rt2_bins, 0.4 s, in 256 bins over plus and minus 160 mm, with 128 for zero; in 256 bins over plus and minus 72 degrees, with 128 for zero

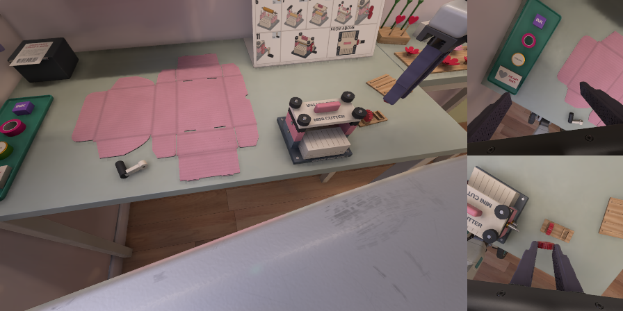R 338 -463 111, 2 2 -100, 21 -98 -1, 28. L 550 300 218, 0 0 -100, 50 -87 0, 128. Base. Head -19 57. Camera 136 -23 390, 51 -18 -84, -33 -94 0

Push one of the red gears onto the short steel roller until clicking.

0 125 141 108 133 120 193 255 128 128 128 128 128 128 0 128 128 128 128 128
